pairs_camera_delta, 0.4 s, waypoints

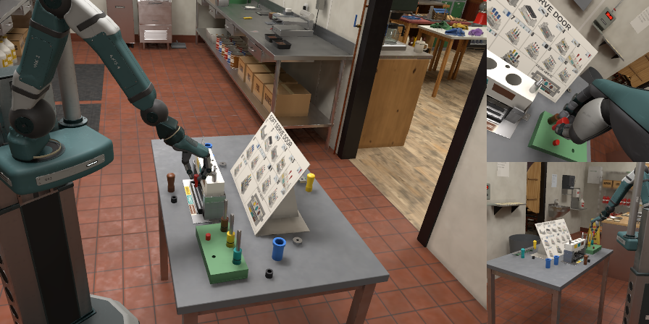R -143 40 1246, -5 88 47, 100 2 6, 8, tips 15 34 124, 21 58 125, 4 56 125. Base. Camera 1714, 7 -87 -49

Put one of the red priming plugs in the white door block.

position x=+42 y=-79 z=+115 rotation rx=+1.0 ry=-13.5 rz=-7.7 grip=-8 thumb thumb_x=+1 thumb_y=+11 thumb_z=-3 index index_x=+0 index_y=-7 index_z=-2 middle middle_x=+0 middle_y=-4 middle_z=-2 | base forward=+0 left=+0 turn_left=+0.0
